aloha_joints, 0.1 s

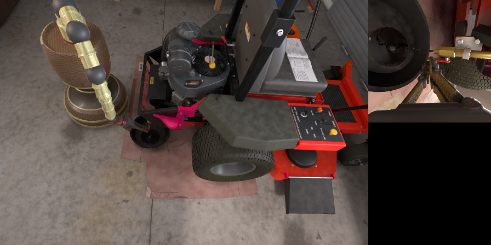R joints 60 92 37 48 119 58 -88, 477 -372 209, 85 0 -52, 52 -1 85, 0. Torso joints 19. Camera 613 -1182 1727, 10 51 -86, 99 -1 11
[1.055, 1.611, 0.654, 0.838, 2.069, 1.005, -1.528, 0.00, 0.019]

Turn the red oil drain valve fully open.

[1.034, 1.617, 0.652, 0.827, 2.096, 0.999, -1.532, 0.00, 0.018]
